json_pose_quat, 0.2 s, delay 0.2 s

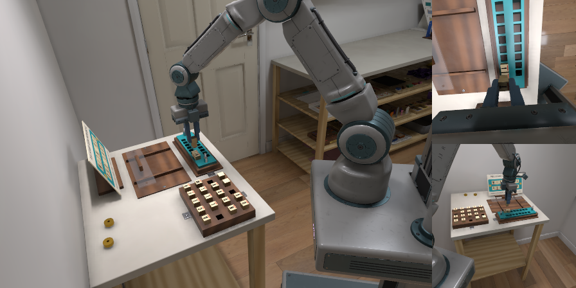R 554 -140 112, 0 1 -100, -80 -60 0, 18. Base. Camera 243 714 615, 23 -83 -51, -97 -22 -8
{"arm": {"position": [0.554, -0.140, 0.112], "rotation": [0.003, -0.894, 0.448, 0.002], "gripper": 0.018}, "base": [0.000, 0.000, 0.000]}

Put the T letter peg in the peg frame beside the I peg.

{"arm": {"position": [0.573, -0.168, 0.088], "rotation": [0.004, -0.894, 0.448, -0.001], "gripper": 0.000}}
